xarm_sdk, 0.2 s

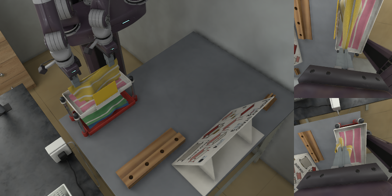R 355 -285 332, 0 1 -100, -99 -13 0, 2. L 335 -115 331, 0 -1 -100, -99 -14 0, 3. Base. Camera 1125 -355 1122, -54 27 -80, 53 84 -8
right.set_servo_cartesian([355.3, -285.1, 332.1, 180.0, 0.4, -82.4])
right.set_gripper_position(20)
left.set_servo_cartesian([334.8, -114.7, 331.1, -179.9, -0.5, -82.1])
left.set_gripper_position(23)
base.move(0.0, 0.0, 0.0)

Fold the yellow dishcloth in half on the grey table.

right.set_servo_cartesian([345.8, -284.6, 335.6, 180.3, -3.9, -82.4])
right.set_gripper_position(21)
left.set_servo_cartesian([324.6, -114.1, 333.9, -180.0, 0.0, -82.1])
left.set_gripper_position(49)
base.move(-0.1, 0.0, 0.0)
